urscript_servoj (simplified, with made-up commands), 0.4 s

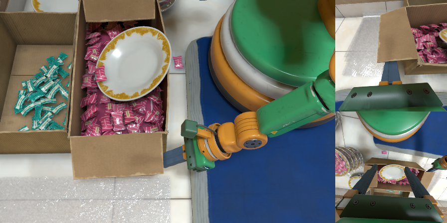R joints 75 7 -86 106 76 -97 98, 277 17 356, 0 0 -100, 0 100 0, 80. L joints 4 33 -37 46 41 11 8, 393 309 122, 77 0 -64, 1 -100 2, 0. Torso joints 265. Camera 397 535 785, -6 -47 -88, -100 9 2
right: servoj([1.3094, 0.1141, -1.4926, 1.8466, 1.3324, -1.6863, 1.7073])
right: rq_move(0)
left: servoj([0.0713, 0.5750, -0.6388, 0.8000, 0.7117, 0.1987, 0.1367])
left: rq_move(255)
set_torso([0.265])

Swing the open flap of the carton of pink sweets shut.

right: servoj([1.3093, 0.1150, -1.4923, 1.8469, 1.3328, -1.6861, 1.7068])
left: servoj([-0.2143, 0.6884, -0.2596, 1.3815, 0.6665, -0.1636, 0.0331])
